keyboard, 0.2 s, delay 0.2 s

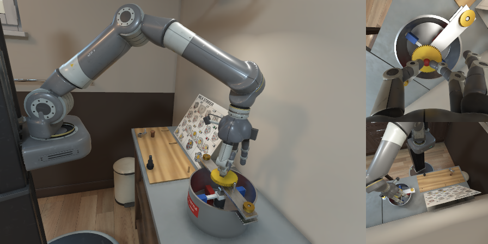R 168 347 533, -4 100 -3, 54 5 84, 12, tips 0 -20 175, 30 95 176, 0 15 177, -30 95 176. Camera 525, 3 36 93, 100 -9 0

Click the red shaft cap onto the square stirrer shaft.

> f2 x12
